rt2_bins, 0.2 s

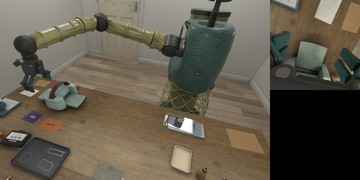R 658 -897 878, 0 -14 -99, -100 -5 0, 112. Camera 1115 -222 1370, -76 -19 -62, -29 96 5

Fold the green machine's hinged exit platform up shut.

0 128 129 118 128 128 128 1
